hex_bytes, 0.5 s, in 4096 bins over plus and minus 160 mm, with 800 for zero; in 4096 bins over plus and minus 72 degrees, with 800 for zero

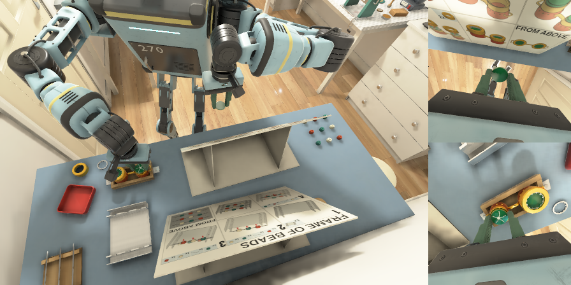R -231 634 262, 1 100 0, -100 1 -2, 34. L 40 504 438, 1 100 1, -97 1 -22, 34. Base. Camera 691, 3 87 50, 100 -4 0

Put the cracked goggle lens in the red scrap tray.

92FA8D607800800800B50800800800800800800B63800800800
